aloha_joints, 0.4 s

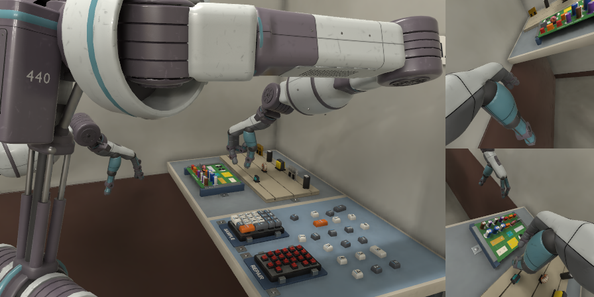R joints 103 40 -111 103 103 -34 -31, 617 -15 87, -1 1 -100, 13 99 1, 14, tips 21 34 153, 23 83 155, 9 55 93. L joints -14 36 6 135 20 -64 22, 425 338 -13, 5 2 -100, -100 2 -5, 119, tips 21 14 152, 30 -130 154, 6 -130 154. Torso joints 534. Base. Camera -410 -621 528, 79 52 -32, 56 -83 2
[-0.240, 0.637, 0.105, 2.349, 0.357, -1.124, 0.381, 1.00, 0.021, 0.014, 0.152, 0.030, -0.130, 0.154, 0.006, -0.130, 0.154, 1.795, 0.693, -1.941, 1.804, 1.801, -0.596, -0.534, 0.12, 0.021, 0.034, 0.153, 0.023, 0.083, 0.155, 0.009, 0.055, 0.093, 0.534, 0.000, 0.000, 0.000]

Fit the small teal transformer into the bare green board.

[-0.238, 0.637, 0.104, 2.350, 0.356, -1.127, 0.382, 1.00, 0.021, 0.013, 0.152, 0.030, -0.130, 0.154, 0.006, -0.130, 0.154, 1.765, 0.773, -1.933, 1.884, 1.221, -0.569, 0.285, 0.12, 0.021, 0.034, 0.153, 0.023, 0.082, 0.155, 0.009, 0.055, 0.093, 0.534, 0.000, 0.000, 0.000]
